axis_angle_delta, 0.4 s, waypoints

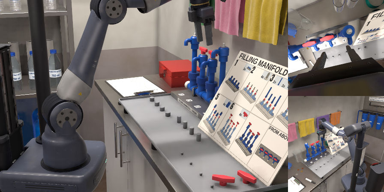R 511 290 330, 16 7 -98, 43 -90 0, 67. Base. Camera 473 -1126 580, -12 94 -31, 99 13 -1

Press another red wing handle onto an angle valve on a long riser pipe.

position: 0.1 -14.1 -3.5; rotation: 0.43 -0.57 0.70 2.0
base: 0.0 0.0 0.0
